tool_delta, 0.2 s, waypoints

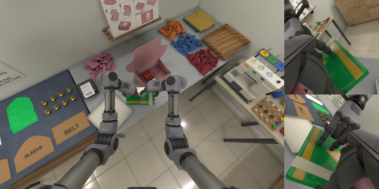R 42 703 277, -25 97 -1, -96 -24 15, 59, tips 15 -4 124, 25 96 125, 5 44 74, -11 40 66, -27 38 60. L -62 706 260, 18 98 -3, -97 18 16, 59, tips 15 4 125, 25 -96 126, 5 -44 74, -11 -40 66, -27 -38 60. Base. Head 0 69. Camera 1654, 0 93 36, 100 0 0

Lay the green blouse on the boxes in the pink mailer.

R501503500499500500485t502516502i500500500m500499500r500500501l500500500 L500497500501500500485t499484502i500500501m500500500r500500499l500500500 B503490508 E499500
